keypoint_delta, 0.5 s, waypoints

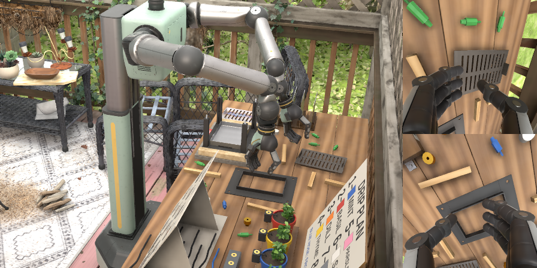R 236 982 1584, -1 100 0, -81 0 58, 42, tips 0 -30 145, 23 29 147, 0 29 147, -23 29 146. L 434 1025 1907, 46 87 -20, 80 -50 -34, 23, tips 0 21 145, 23 -20 146, 0 -20 146, -23 -20 146. Base. Camera 1113, 1 47 88, 100 -2 0

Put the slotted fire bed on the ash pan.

R500500500504499497497499503t500499500i500500500m500500500r500500500 L493559477504497498497501501t500500500i500501500m500501500r500501500 B500500500
